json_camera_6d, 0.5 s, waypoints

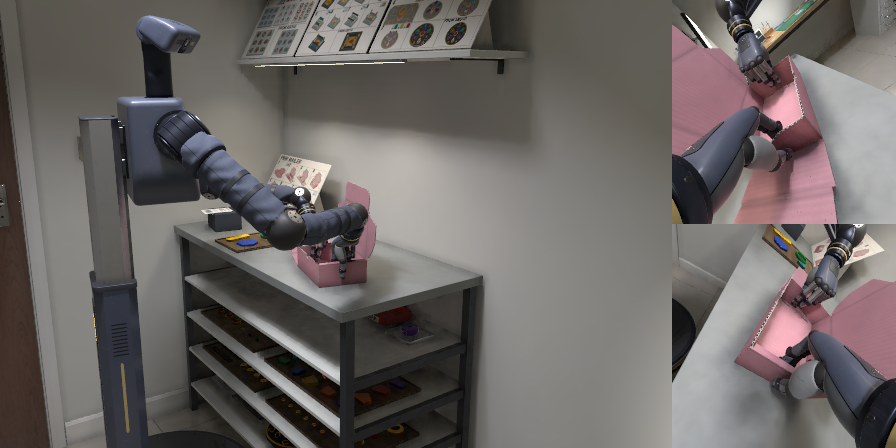R 13 144 1841, 3 97 25, -30 -23 93, 6, tips 15 31 125, 24 52 126, 6 53 124, -10 43 57, -22 39 57. L -74 106 2043, 5 100 6, -49 -3 87, 0, tips 14 -41 124, 24 -53 125, 7 -54 126, -10 -43 56, -21 -41 49. Base. Camera 1457, 0 -97 -23
{"right": {"position": [0.013, 0.144, 1.841], "rotation": [-0.953, 0.108, -0.282, -0.300, -0.230, 0.926], "gripper": 0.006, "thumb": [0.015, 0.031, 0.125], "index": [0.024, 0.052, 0.126], "middle": [0.006, 0.053, 0.124], "ring": [-0.010, 0.043, 0.057], "little": [-0.022, 0.039, 0.057]}, "left": {"position": [-0.074, 0.106, 2.043], "rotation": [-0.868, 0.072, -0.491, -0.494, -0.032, 0.869], "gripper": 0.000, "thumb": [0.014, -0.041, 0.124], "index": [0.024, -0.053, 0.125], "middle": [0.007, -0.054, 0.126], "ring": [-0.010, -0.043, 0.056], "little": [-0.021, -0.041, 0.049]}, "base": [0.000, 0.000, 0.000]}

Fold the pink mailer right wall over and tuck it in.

{"right": {"position": [0.014, 0.167, 1.841], "rotation": [-0.955, 0.073, -0.288, -0.297, -0.223, 0.929], "gripper": 0.000, "thumb": [0.016, 0.048, 0.120], "index": [0.022, 0.046, 0.124], "middle": [0.006, 0.050, 0.123], "ring": [-0.010, 0.043, 0.056], "little": [-0.021, 0.040, 0.052]}, "left": {"position": [-0.074, 0.117, 2.045], "rotation": [-0.867, 0.035, -0.496, -0.497, -0.044, 0.866], "gripper": 0.000, "thumb": [0.017, -0.052, 0.120], "index": [0.023, -0.046, 0.123], "middle": [0.006, -0.048, 0.122], "ring": [-0.010, -0.043, 0.055], "little": [-0.021, -0.041, 0.051]}, "base": [0.000, 0.000, 0.000]}
